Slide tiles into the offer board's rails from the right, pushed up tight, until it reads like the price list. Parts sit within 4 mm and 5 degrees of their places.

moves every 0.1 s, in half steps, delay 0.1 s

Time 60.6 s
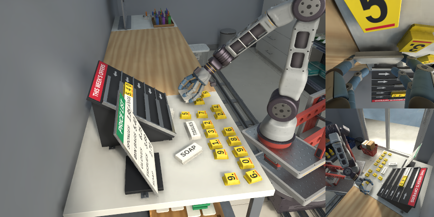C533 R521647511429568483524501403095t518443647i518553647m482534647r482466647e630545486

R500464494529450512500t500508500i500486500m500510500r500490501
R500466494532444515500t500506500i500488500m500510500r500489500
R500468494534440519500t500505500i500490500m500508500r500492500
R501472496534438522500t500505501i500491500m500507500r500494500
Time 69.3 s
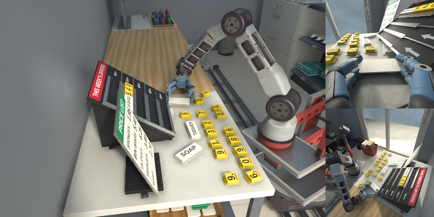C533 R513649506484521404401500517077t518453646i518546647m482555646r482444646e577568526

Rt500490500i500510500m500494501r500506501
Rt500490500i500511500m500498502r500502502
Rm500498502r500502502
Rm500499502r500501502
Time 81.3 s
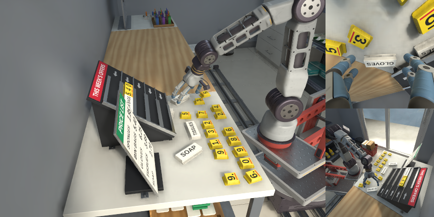C533 R521643503472591531426500433111t518436646i518563647m482564647r482437646e623545485

hold
R497502516499504502500t500505500i500497500m500496500r500504500
R492504530495512503500t500509500i500494500m500493500r500507500
R492504530483532504500t500511500i500491500m500490500r500510500
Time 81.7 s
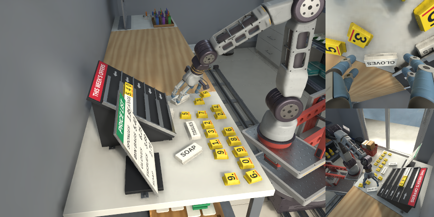C533 R520644506472591531424499434107t518439647i518562647m482562647r482439646e623545485

R496502520472554505500t500509500i500489500m500489500r500511500
R497502513468568504500t500506500i500489500m500489500r500511500
R498500511468574504500t500504500i500489500m500489500r500512500
R496500510470576501500t500504500i500489500m500495500r500505500
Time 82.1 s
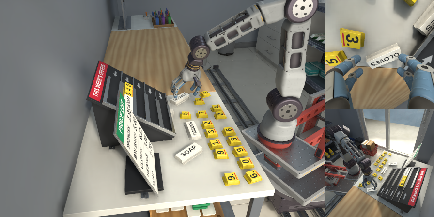C533 R519644509480595523405487471084t518450647i518549647m482549646r482452646e619545487

R496500510472576499500t500506500i500495500m500495500r500505500
R495502512473576498500t500508500i500496500m500495500r500504500
R497502513476576495500t500499500i500496500m500495500r500505500
R497502513478576492500t500503500i500488499m500487499r500512499
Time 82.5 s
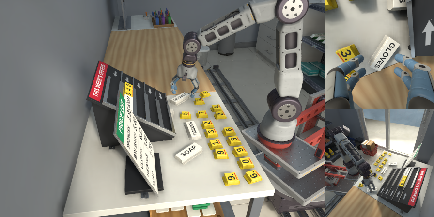C533 R519644511490599511405487528069t518457647i518542647m482542646r482458646e612546488

R495504512479572490500i500499500m500499500r500501500
R495504512485556492500t500505500i500498500m500497500r500503500
R497504513491536495500t500502500i500505500m500505500r500495500
R499502510497518497500m500503500r500497500
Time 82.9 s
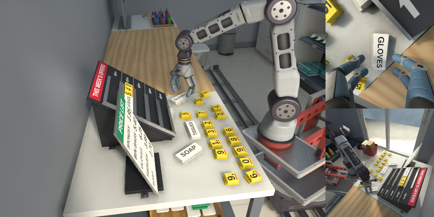C533 R518645514499600501428498569062t518459647i518537647m482537646r482463646e605548492

R499502504498506499500
R500500500
hold
R501502498t500502500i500498500m500498500r500502500
R501514496t500505500i500495500m500495500r500505500
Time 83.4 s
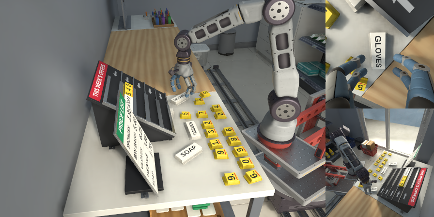C533 R518645514500600500431500572065t518460647i518540646m482540646r482460646e604548492

R502526494500502500500t500508500i500491500m500491500r500509500
R501526496t500510500i500489500m500489500r500511500
R501518498t500511500i500488500m500488500r500512500
Rt500511500i500488500m500488500r500512500
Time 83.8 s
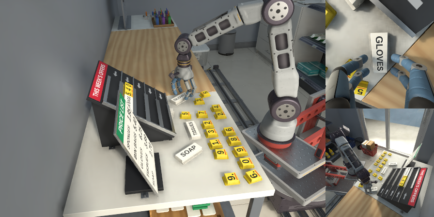C533 R519649514500600500432500573049t518467647i518532646m482532646r482468646e603549492

R500504500t500511500i500489500m500489500r500510500
Rt500503499i500496499m500496499r500504499
Rt500506497i500490496m500490496r500510496
Rt500510496i500484494m500484494r500516494
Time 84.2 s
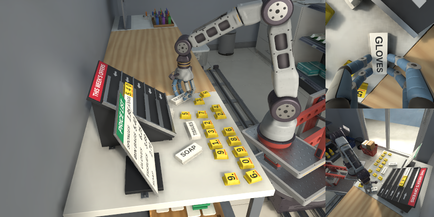C533 R519650514500600500432500573033t518476647i518524647m482524647r482476647e602549492

R500500500
Ri500486495
R500496500
R500490500
R497476500502498501500
